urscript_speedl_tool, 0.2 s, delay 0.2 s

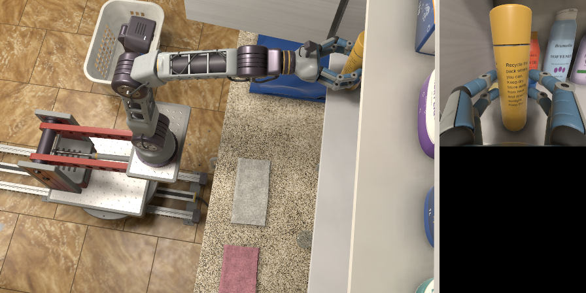R 320 996 586, 100 0 -1, -1 1 -100, 51, tips 18 -33 147, 18 34 147, -18 35 147, -18 -32 147. Base. Camera 2568, -1 94 35, 100 1 0

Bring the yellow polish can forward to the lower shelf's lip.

speedl(in_tool([0.005, 0.000, -0.003, 0.00, 0.00, 0.00]), a=5)
rq_move(189)
set_thumb([0.000, 0.036, -0.011])
set_index([0.000, -0.055, -0.022])
set_middle([0.000, -0.049, -0.022])
set_ring([0.000, 0.055, -0.021])
set_base([0.000, 0.000, 0.00])
